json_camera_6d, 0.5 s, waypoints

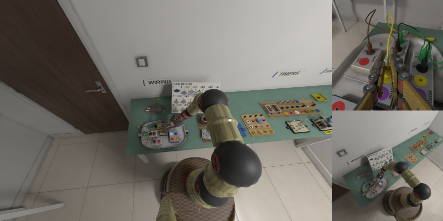R -32 165 915, -80 57 19, -42 -76 50, 10. Base. Camera 928, 0 -56 -83
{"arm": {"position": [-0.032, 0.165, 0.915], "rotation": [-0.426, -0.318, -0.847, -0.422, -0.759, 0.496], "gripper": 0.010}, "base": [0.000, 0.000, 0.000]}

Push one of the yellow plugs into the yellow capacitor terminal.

{"arm": {"position": [-0.032, 0.170, 0.923], "rotation": [-0.430, -0.312, -0.847, -0.431, -0.754, 0.496], "gripper": 0.005}, "base": [0.000, 0.000, 0.000]}
